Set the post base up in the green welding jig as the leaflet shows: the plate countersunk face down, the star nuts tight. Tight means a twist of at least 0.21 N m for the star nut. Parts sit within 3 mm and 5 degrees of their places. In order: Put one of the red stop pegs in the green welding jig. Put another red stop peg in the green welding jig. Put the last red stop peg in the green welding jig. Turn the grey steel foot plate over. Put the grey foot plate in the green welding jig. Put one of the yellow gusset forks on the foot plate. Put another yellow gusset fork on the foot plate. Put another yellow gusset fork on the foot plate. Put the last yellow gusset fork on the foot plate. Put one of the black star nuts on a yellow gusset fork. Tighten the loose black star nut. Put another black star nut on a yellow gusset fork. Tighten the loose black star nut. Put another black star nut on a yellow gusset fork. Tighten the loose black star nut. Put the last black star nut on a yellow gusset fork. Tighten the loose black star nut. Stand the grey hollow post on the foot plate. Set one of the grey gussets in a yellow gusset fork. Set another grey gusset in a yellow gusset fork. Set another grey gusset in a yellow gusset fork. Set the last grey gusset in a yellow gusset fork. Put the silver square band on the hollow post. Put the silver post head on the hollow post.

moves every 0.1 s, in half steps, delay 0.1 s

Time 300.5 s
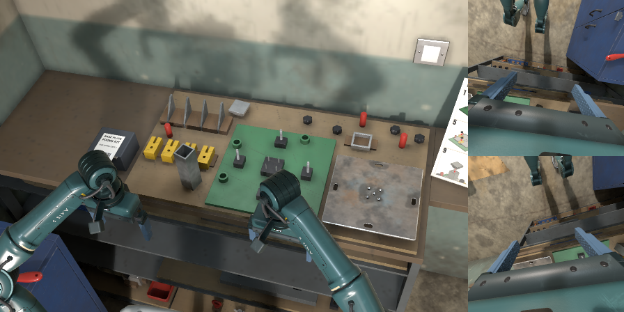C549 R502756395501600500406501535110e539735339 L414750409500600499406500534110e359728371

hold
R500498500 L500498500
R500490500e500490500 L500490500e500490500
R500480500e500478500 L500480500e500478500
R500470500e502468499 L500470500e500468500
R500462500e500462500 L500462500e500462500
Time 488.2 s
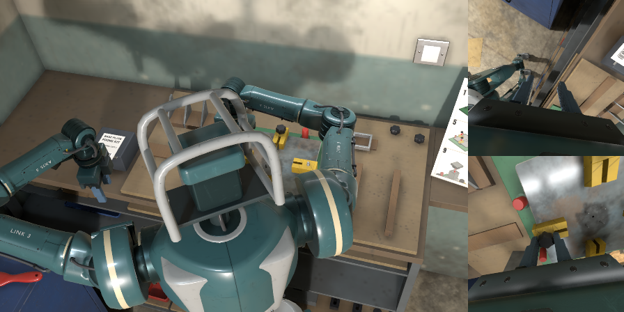C549 R474800508496599491590499456029e543749478 L390770453501600499504501600048e344710394

R500502500500608500500
R500502500500600500500
R500502500500564500500
hold
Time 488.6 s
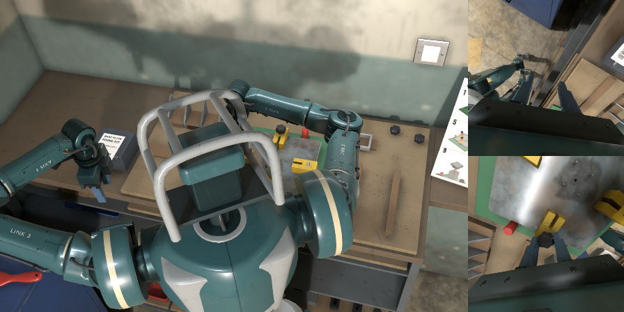C549 R474800508491599496541500409029e546751477 L390770453501600499504501600048e344710394

R502502499500504500500
hold
hold
R502502499502456499515
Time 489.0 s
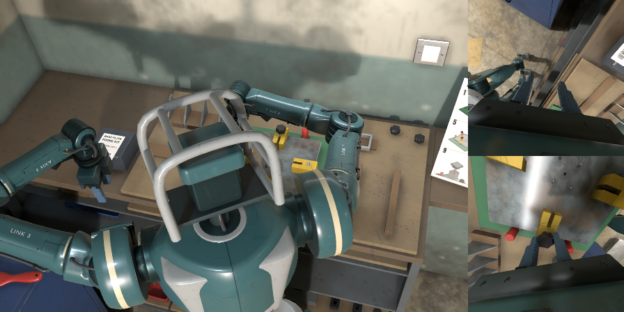C549 R474800508490599497522500403029e547752477 L390770453501600499504501600048e344710394

R502502499502412499509
R502502499502396499500
R500498500502396499500
R498498501502394499500
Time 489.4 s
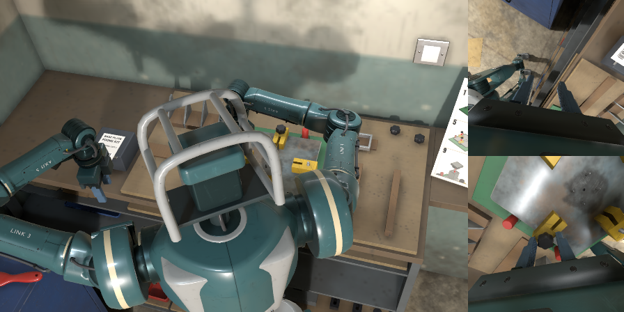C549 R474801508493600494559500419038e545750477 L390770453501600499504501600048e344710394

R501498502503394498500
R500500500502396499500
R500500500503396500500
R500500500503396500500
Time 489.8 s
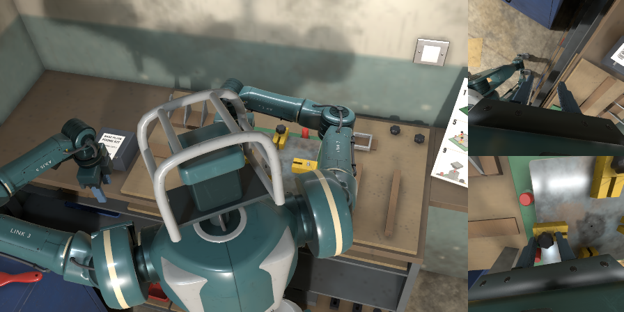C549 R474800508500600492600499494038e541748479 L390770453501600499504501600048e344710394

R500500500503394500500
R500500500501394502500
R500500500501396502500
R501500502501396502500
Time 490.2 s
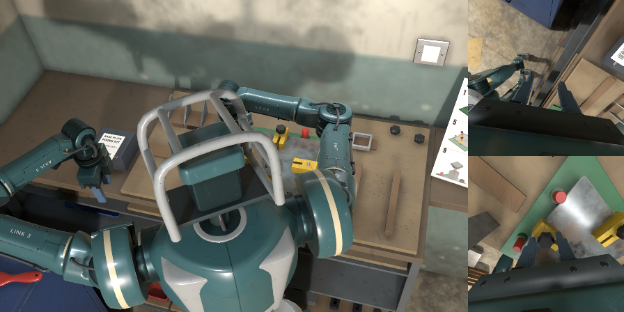C549 R474800508505600495581499559038e540746479 L390770453501600499504501600048e344710394

R500500500500396500500
R500500500500394500500
R498500501500394503500
R501500502500396503500
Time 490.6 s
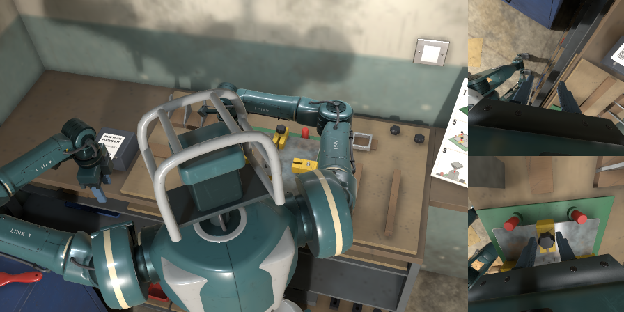C549 R474800508506600500517499599038e541744479 L390770453501600499504501600048e344710394

R500500500498396501500
R500500500498396501500
R500500500498396501500
R500500500498396501500
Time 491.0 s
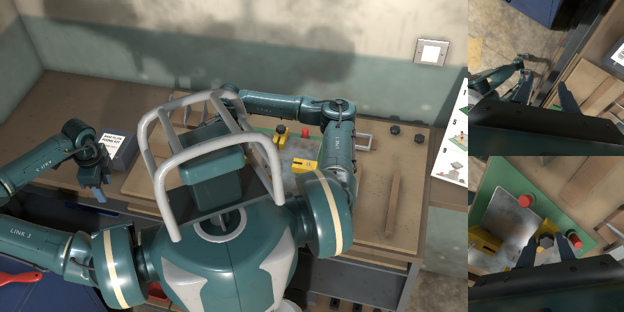C549 R474800508504600503442500582038e543743479 L390770453501600499504501600048e344710394

R500500500497394500500
R500500500497394500500
R500500500497396500500
R500500500499396498500
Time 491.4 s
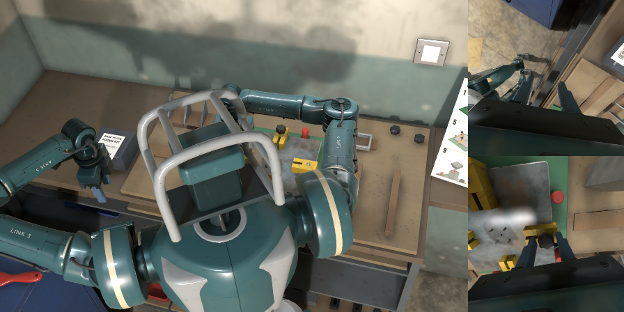C549 R474801508501600503400500508038e544742479 L390770453501600499504501600048e344710394

R500500500499396498500
R500500500499396498500
R500500500499402498500
R500500500499438498500
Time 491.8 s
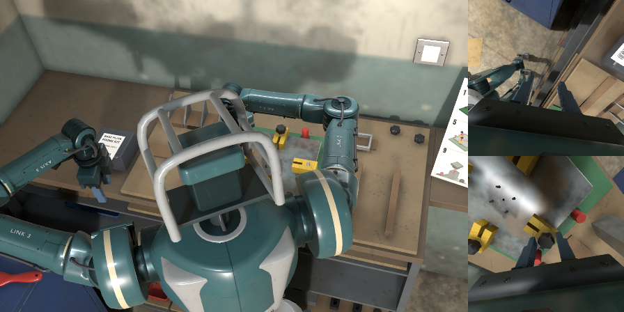C549 R474801508500600501423501436038e544741479 L390770453501600499504501600048e344710394

R500500500499478498500
R500500500500496500500
hold
R500500500500508500481
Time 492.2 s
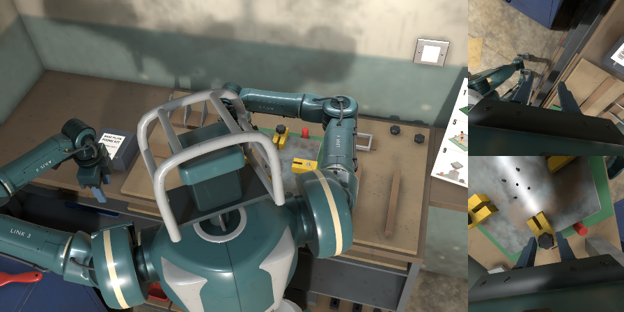C549 R474801508501600501444501417038e544741479 L390770453501600499504501600048e344710394

R500500500500546500500
R500500500500588500500
R500500500500606500500e500498500
R500500500500610500500
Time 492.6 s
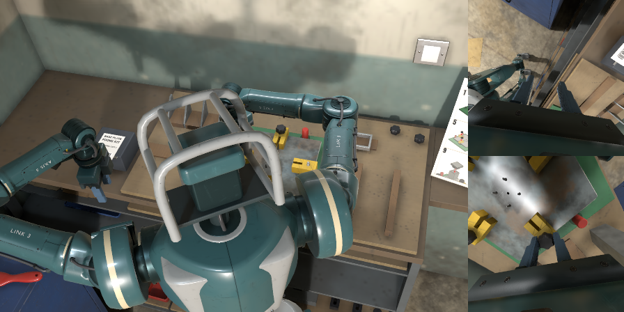C549 R474801508501600501420501440029e544741479 L390770453501600499504501600048e344710394

R500500500501612502500
R500500500501612502500
R500500500501610502500
R500500500501610502500
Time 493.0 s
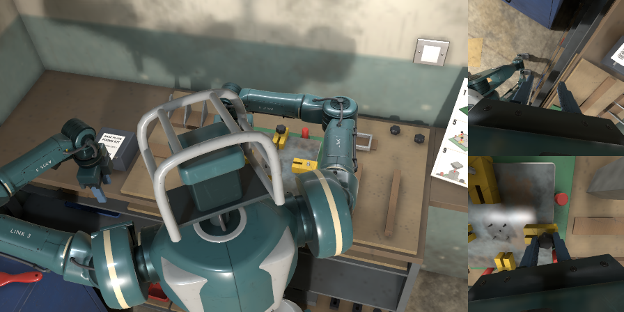C549 R474801508501600501402501517029e543742479 L390770453501600499504501600048e344710394

R500500500501612502500
R501500502501612502500
R501500502501610502500
R501500502501610502500
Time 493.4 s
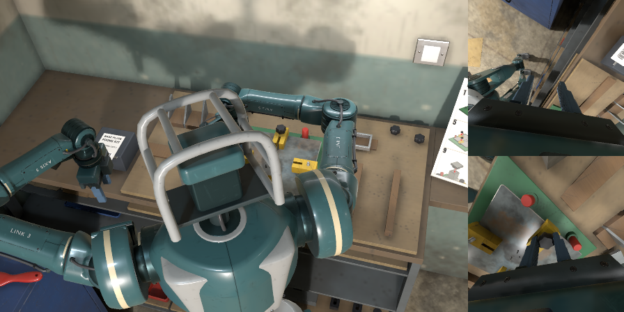C549 R474801508501600500446500584029e543743479 L390770453501600499504501600048e344710394

R502500499501612502500
R502500499501612502500
R502500499503610500500
R502500499503610500500
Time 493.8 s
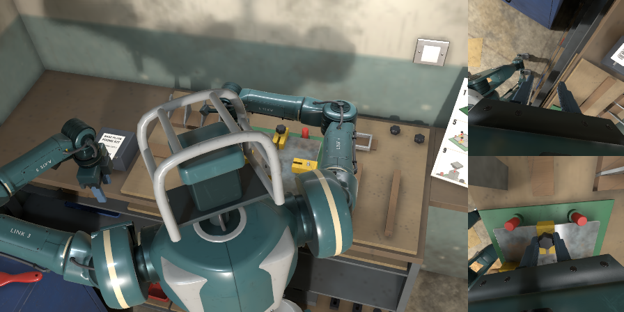C549 R474801508501600500515500599029e543745479 L390770453501600499504501600048e344710394

R502500499502610499500
R502500499500610500500
R502500499500612500500
R502500499500612500500
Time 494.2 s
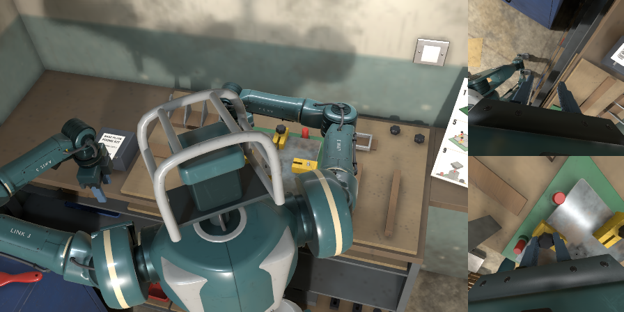C549 R474801508500600500582500557029e543746478 L390770453501600499504501600048e344710394

R502500499500610500500
R502500499500610500500
R500500497500610500500
R500500497500612500500
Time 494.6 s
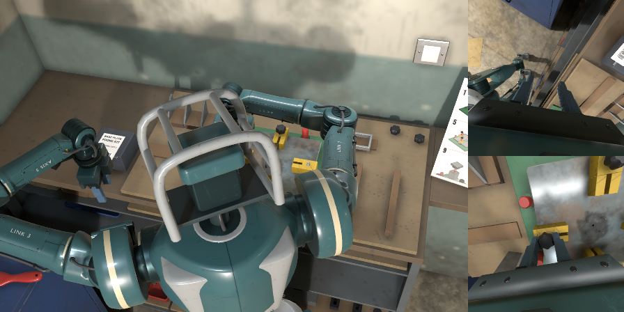C549 R474801508500600500595500468029e543748478 L390770453501600499504501600048e344710394

R500500497500610500500
R499500498500610500500
R500500500500610500500
R500500500501604502500
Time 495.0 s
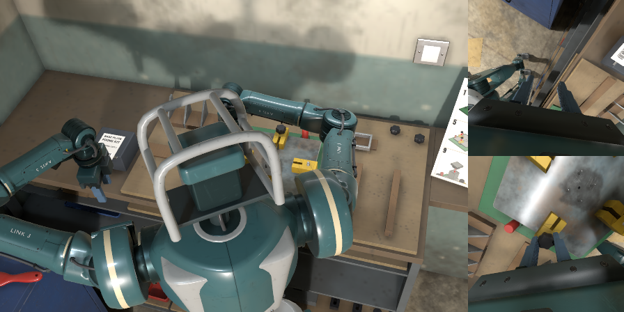C549 R474801508501600500541500409029e543751478 L390770453501600499504501600048e344710394

R500500500500566500500
hold
hold
hold
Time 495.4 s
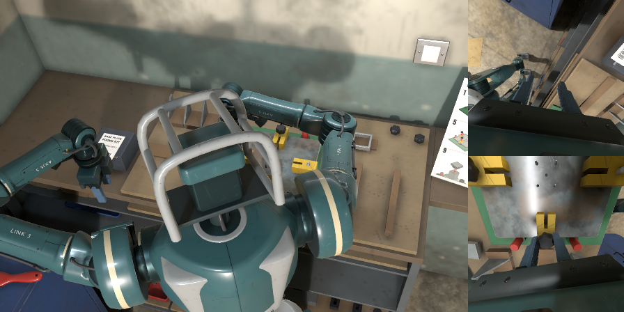C549 R474801508500600500492500400029e542752477 L390770453501600499504501600048e344710394

R500500500502454499514
R500500500500410500509
R500500500500390500500e505480504
R500500500500390500500
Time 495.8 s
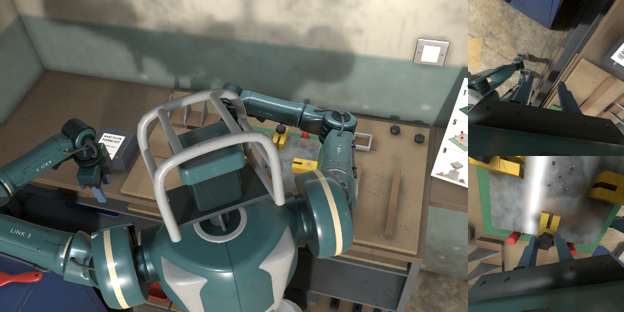C549 R474801508501600500524500403038e543751478 L390770453501600499504501600048e344710394

R500498500500390500500
R499500498500390500500
R500500500500388500500
R500500500500388500500
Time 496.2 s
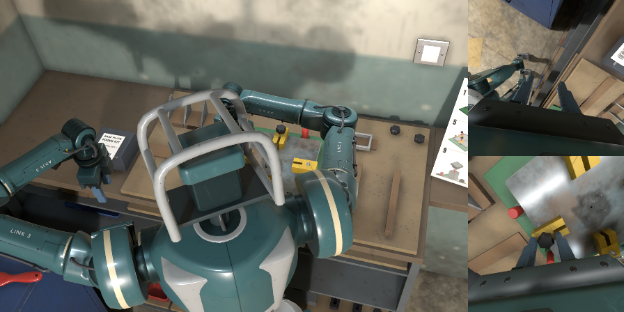C549 R474801508500600500588500452038e543748478 L390770453501600499504501600048e344710394

R500500500500390500500
R500500500500390500500
R500500500500390500500
R500500500500390500500
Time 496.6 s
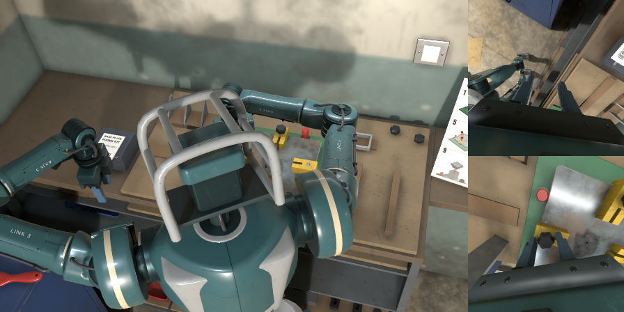C549 R474801508500600500595500532038e543746478 L390770453501600499504501600048e344710394

R500500500500390500500
R500500500500388500500
R500500500500388500500
R500500500500390500500
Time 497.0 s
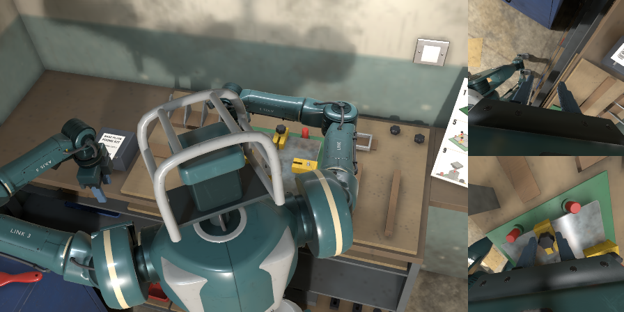C549 R474801508500600500550500586038e544745479 L390770453501600499504501600048e344710394

R500500500500390500500
R500500500500390500500
R500500500500390500500
R500500500500390500500
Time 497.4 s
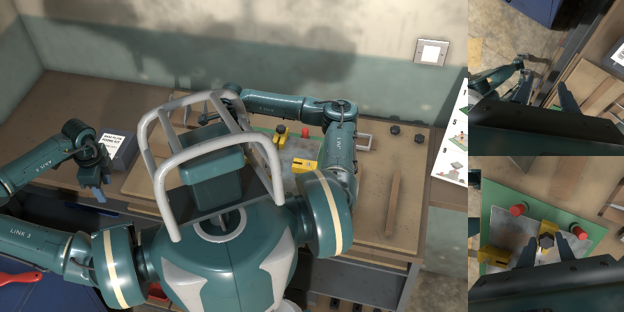C549 R474801508500600500461500592038e544744479 L390770453501600499504501600048e344710394

R500500500500390500500
R500500500500390500500
R500500500500390500500
R501500502502390499500
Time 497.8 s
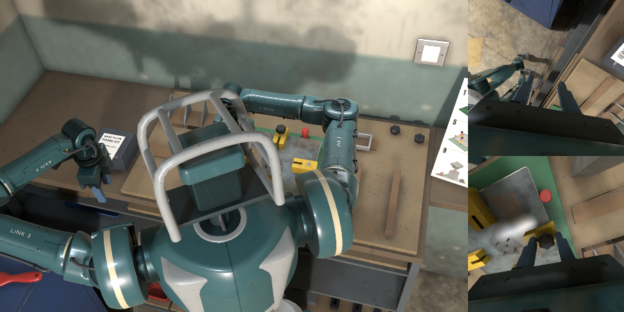C549 R474801508500600500406500535038e544743479 L390770453501600499504501600048e344710394

R501500502502390499500
R500500500499390498500
R500500500499388498500
R500500500500396500500
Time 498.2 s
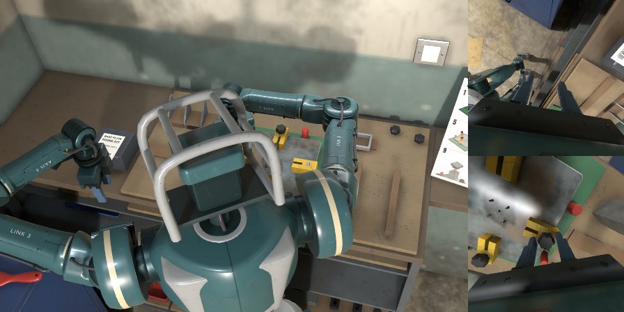C549 R474801508500600500411500455038e544741479 L390770453501600499504501600048e344710394

R500500500500434500500
hold
hold
R500500500500500500500
